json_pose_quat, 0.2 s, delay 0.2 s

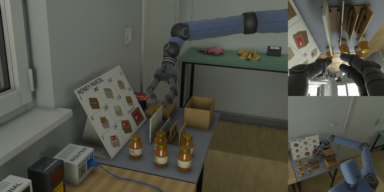R 818 57 173, -9 72 -69, -99 -2 11, 18, tips 0 -21 177, 15 20 178, -15 20 178. Base. Camera 349 1289 661, 38 -86 -33, -91 -41 2
{"arm": {"position": [0.818, 0.057, 0.173], "rotation": [0.236, -0.641, 0.660, 0.313], "gripper": 0.018, "thumb": [0.000, -0.021, 0.177], "index": [0.015, 0.020, 0.178], "middle": [-0.015, 0.020, 0.178]}, "base": [0.000, 0.000, 0.000]}

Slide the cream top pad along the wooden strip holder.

{"arm": {"position": [0.835, 0.034, 0.156], "rotation": [0.258, -0.676, 0.631, 0.282], "gripper": 0.019, "index": [0.015, 0.020, 0.179], "middle": [-0.015, 0.020, 0.179]}}
